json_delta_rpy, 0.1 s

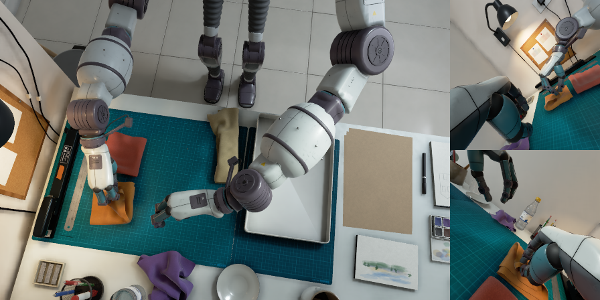R 799 -270 35, 32 6 -95, 93 19 32, 0, tips 22 52 151, 29 70 153, 6 70 152. L 855 -72 122, 31 -43 -85, -23 83 -51, 30, tips 21 -32 153, 30 -83 155, 6 -83 155. Base. Camera 924 78 1038, -29 -3 -96, -14 99 1

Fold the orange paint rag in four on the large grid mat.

{"right": {"position": {"x": -1.1, "y": -0.2, "z": -0.2}, "rotation": {"roll": 0.1, "pitch": -0.4, "yaw": 0.0}}}
